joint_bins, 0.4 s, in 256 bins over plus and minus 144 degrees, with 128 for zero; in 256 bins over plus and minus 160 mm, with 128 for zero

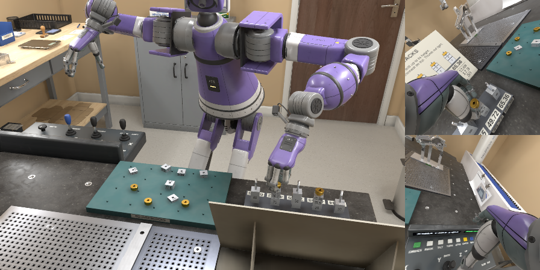R joints 125 96 -70 143 80 -92 61, 350 -332 273, 0 0 -100, 95 -30 0, 96, tips 15 -12 123, 21 106 124, 4 106 125, -13 107 122. L joints 106 97 -95 118 70 -43 25, 423 404 94, -1 0 -100, -100 8 1, 27, tips 15 -26 124, 23 -68 125, 6 -68 125, -10 -40 66. Torso joints 442. Camera 1225 640 695, -76 -44 -48, -50 87 -1

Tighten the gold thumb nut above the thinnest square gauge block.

128 128 128 128 128 128 128 255 128 128 128 128 128 128 128 128 128 128 128 128 127 122 128 134 107 104 177 73 128 128 128 128 128 128 128 128 128 128 128 128 130
